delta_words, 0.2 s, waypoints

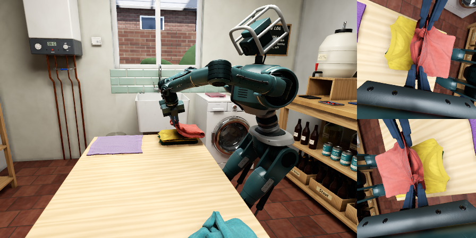R -28 316 1194, 25 92 -29, -96 22 -14, 7. L -11 312 1080, 16 93 34, 97 -22 14, 7. Base. Camera 1230, 0 26 97, 100 -1 0

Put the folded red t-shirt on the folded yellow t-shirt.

R left 15 up 17 away 5 tipaway 1 tipright 5 close 3 L left 15 up 17 away 5 tipaway 1 tipright 5 close 2 B500500500
